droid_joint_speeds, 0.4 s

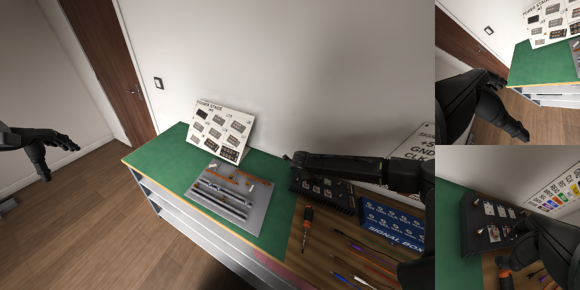R joints 92 64 -123 99 52 -81 127, 467 -451 102, -4 -2 -100, 17 -99 1, 18, tips 12 18 104, 13 61 105, 5 37 62, -8 33 56, -18 33 50. L joints 156 84 -129 127 86 -80 42, 425 331 403, 0 0 -100, -100 0 0, 81, tips 13 10 103, 18 -89 104, 3 -90 105, -11 -90 102, -24 -88 86. Torso joints 834. Base. Camera 137 -11 661, 75 -10 -65, -13 -99 0

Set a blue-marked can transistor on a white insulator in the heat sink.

[-0.04, -0.34, 0.02, 0.22, -0.20, 0.05, -0.09, 0.78, 0.000, 0.000, 0.000, 0.000, 0.000, 0.000, 0.000, 0.000, 0.000, 0.000, 0.000, 0.000, 0.000, 0.000, 0.000, 0.00, 0.00, 0.00, 0.01, -0.01, 0.00, 0.00, 0.00, 0.000, 0.000, 0.000, 0.000, 0.000, 0.000, 0.000, 0.000, 0.000, 0.000, 0.000, 0.000, 0.000, 0.000, 0.000, 0.003, 0.000, 0.000, 0.000]
